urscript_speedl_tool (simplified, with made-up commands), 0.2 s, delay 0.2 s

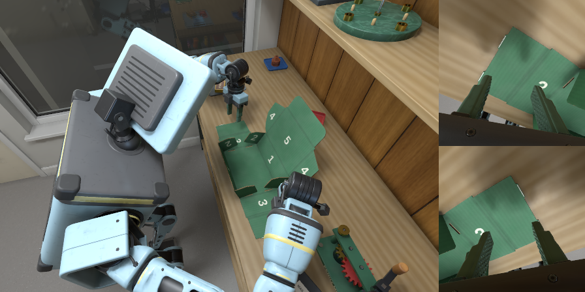R 159 735 317, -10 99 11, -7 10 -99, 55. L 35 737 778, -5 99 -14, 57 -9 -82, 55. Base. Camera 816, -3 77 64, 100 4 0

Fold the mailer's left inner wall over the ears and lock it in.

right: speedl(in_tool([-0.007, 0.008, 0.027, -0.09, 0.10, -0.38]), a=5)
right: rq_move(129)
left: speedl(in_tool([-0.008, -0.007, 0.024, 0.11, 0.12, 0.35]), a=5)
left: rq_move(127)
set_base([0.000, 0.000, 0.00])
